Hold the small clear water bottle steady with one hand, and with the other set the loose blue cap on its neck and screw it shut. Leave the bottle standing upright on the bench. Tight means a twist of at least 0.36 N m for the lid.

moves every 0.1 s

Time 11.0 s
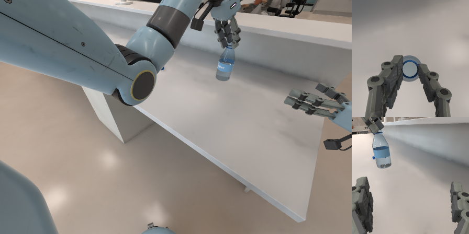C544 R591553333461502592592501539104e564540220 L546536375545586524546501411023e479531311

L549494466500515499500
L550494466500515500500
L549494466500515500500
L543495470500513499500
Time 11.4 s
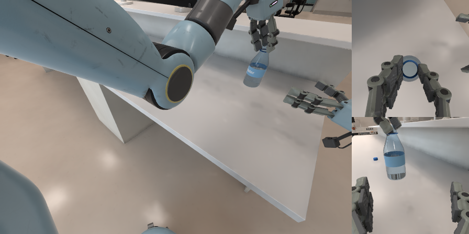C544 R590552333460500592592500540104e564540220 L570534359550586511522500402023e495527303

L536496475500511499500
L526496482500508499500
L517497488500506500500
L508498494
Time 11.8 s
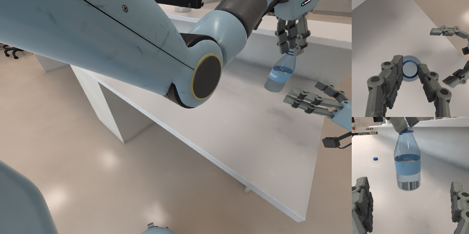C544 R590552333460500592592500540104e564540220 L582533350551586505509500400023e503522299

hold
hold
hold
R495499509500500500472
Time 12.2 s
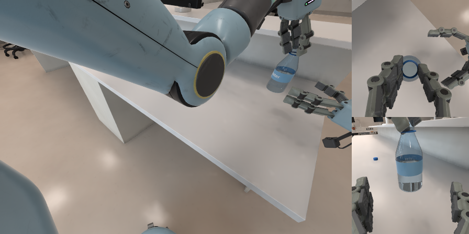C544 R590552333460500592592500540104e564540220 L583533350551586504508500400023e504522298

R491498519
R486496527
R486497528500500500500
R487497525 L500499499
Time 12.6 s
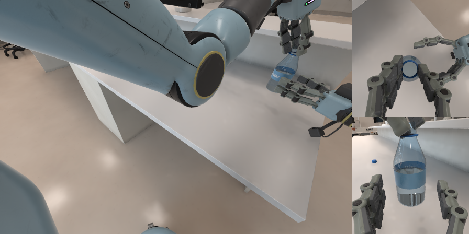C544 R586552343460500592592500540076e563535228 L583533350551586504509500400023e504522298

R490497520
R493497513
R496499508
hold
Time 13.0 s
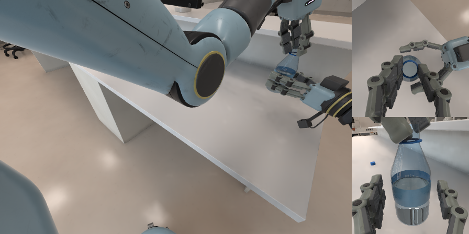C544 R583551350460500592592500540076e564531233 L583533350551586504509500400023e504522298

hold
hold
R499499499500500500460
R499499500500500500460
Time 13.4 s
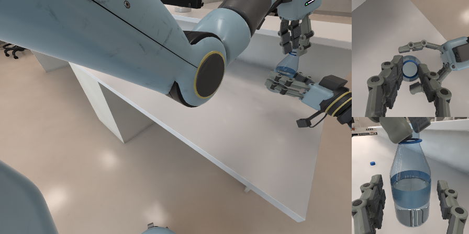C544 R583551350460500592592500540075e564530233 L583533350551586504509500400023e504522298

R499499500500500500460
hold
hold
hold
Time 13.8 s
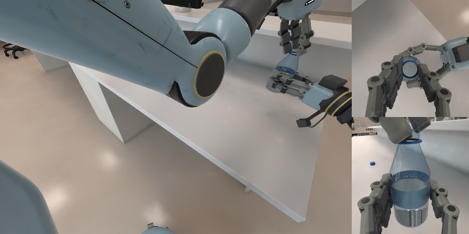C544 R583551350460500592592500540051e564530233 L583533350551586504509500400023e504522298

hold
hold
L500499499500500500529
hold
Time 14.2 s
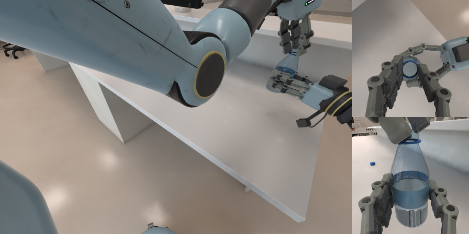C544 R583551350460500592592500540048e564530233 L583533350551586504509500400023e504522298

hold
hold
hold
hold
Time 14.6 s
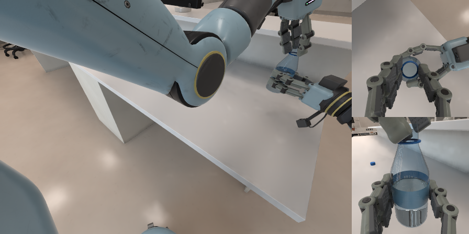C544 R583551350460500592592500540048e564531233 L583533350551586504509500400026e504522298

R500499500 L499500500
hold
L499498500
L498491499
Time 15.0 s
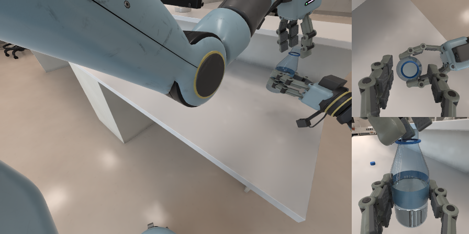C544 R583551350460500592592500540048e564530233 L582532350551586504509500400052e504522298

L495484500
L487483506500497500500
L477488514500493500500
L467504523500489500500
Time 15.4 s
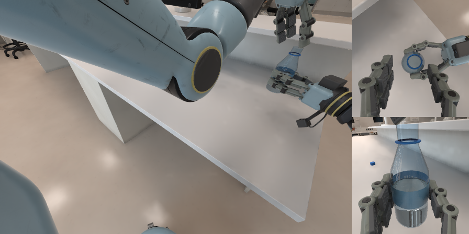C544 R583551350460500592592500540048e564530234 L579527352551586506512500401052e502522301

L461519529500486500500
L458527532499485501500
L457527533499484501500
L456526533500484501500
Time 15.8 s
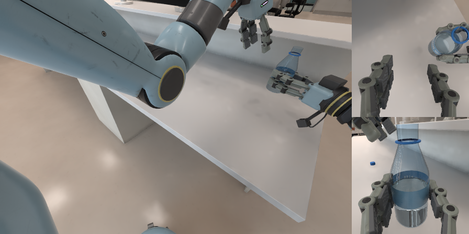C544 R583551350460500592592500540048e564530233 L560536366548586517534499406052e488529306

L456525533500484501500
L456523534500483501500
L456523534499483500500
L455522534499483500500
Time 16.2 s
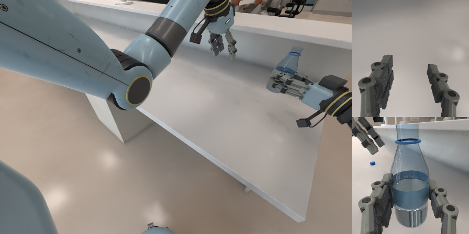C544 R583551350460500592592500540048e564530233 L542546380542587527556499417052e472534311

L455521534500484501500
L455520534500483501500
L454520533500483501500
L454518534500483501500
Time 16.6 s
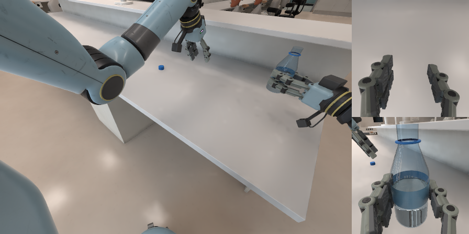C544 R583551350460500592592500540048e564530233 L525554393535587534572498431052e458534316

L454517534500483501500
L453516534500483501500
L453515534500483501500
L453513535500482501500
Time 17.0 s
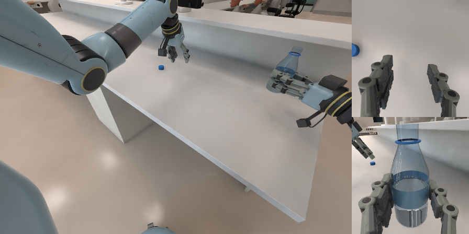C544 R583551350460500592592500540048e564530233 L506561408525588541587499450052e448530321

L454512534500483501500
L459510530500485501500
L465507525500487501500
R500499499 L475504519500490501500
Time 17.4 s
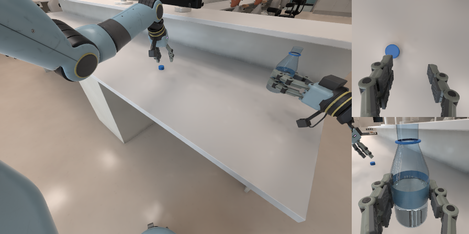C544 R583551350460500592592500540048e564530233 L486567423513588545597499474052e444525326

L484503512500493501500
L492501506
hold
hold
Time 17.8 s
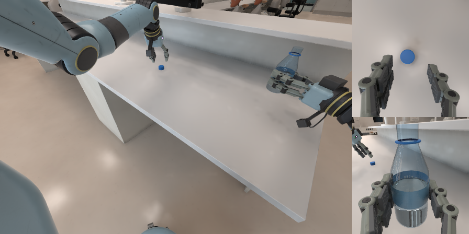C544 R583551350460500592592500540048e564530233 L481568427509588546598500480052e445523327

hold
hold
hold
hold
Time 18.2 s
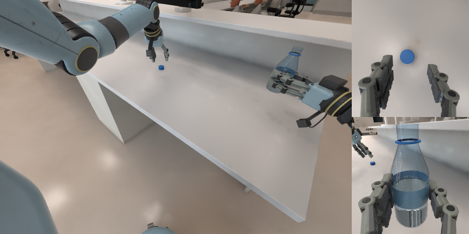C544 R583551350460500592592500540048e564530233 L481568427509588546598500480052e445523327

L501499499
hold
hold
hold
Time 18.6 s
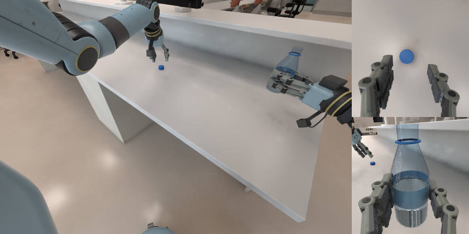C544 R583551350460500592592500540048e564530233 L482568427509588546598500480052e445523327

L500506504
L500513508
L500519511
L499521512
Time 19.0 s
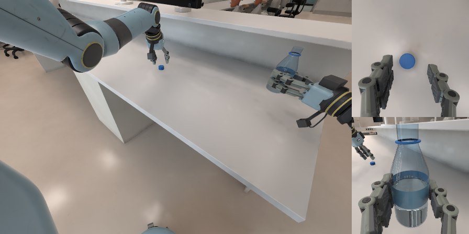C544 R583551350460500592592500540048e564531233 L482571429509588546598500480052e448522329

L499518510
L499513508
L500509506
L500505503
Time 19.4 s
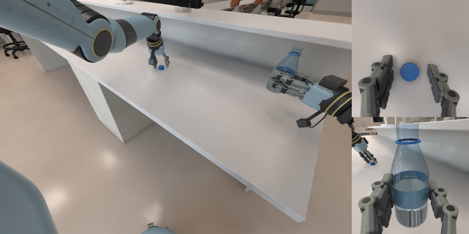C544 R583551350460500592592500540048e564531233 L481579433509589546598500480052e454517331

L500502501
hold
hold
L500499500500500500463
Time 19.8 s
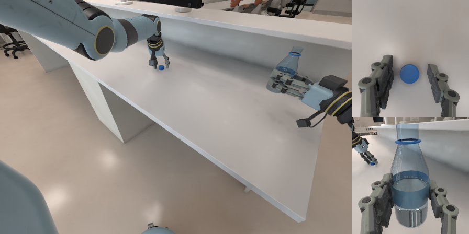C544 R583551350460500592592500540048e564530233 L481580434509588546598500480052e454517332

hold
hold
hold
hold
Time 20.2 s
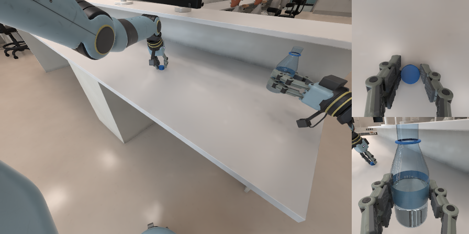C544 R583551350460500592592500540048e564530233 L481580434509588546598500480029e454517332

hold
hold
hold
L500492498
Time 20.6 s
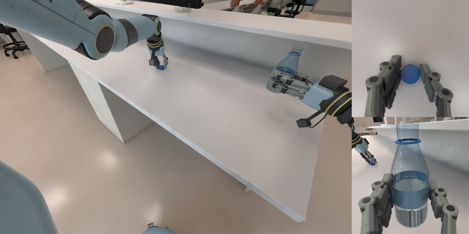C544 R583551350460500592592500540048e564530233 L481580434509589546598500480029e454517332

L502484495500501500500
L509476486501504500500
L519474474500508499500
L527474463500512499500
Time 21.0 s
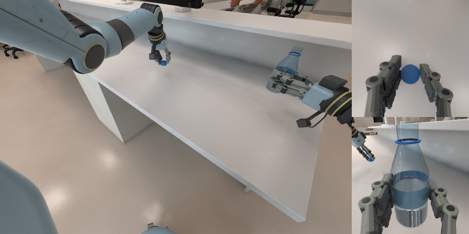C544 R583551350460500592592500540048e564530233 L487570426513588546596500472029e449523328

L532475458499514500500
L536476455499515500500
L538475456499516500500
L539475457499516499500
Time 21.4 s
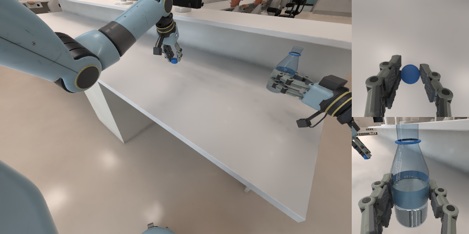C544 R583551350460500592592500540048e564530233 L502559408522588542588501452029e446530321

L540475458499516499500
L541476459499516500500
L542474461500516500500
L544473462500516500500
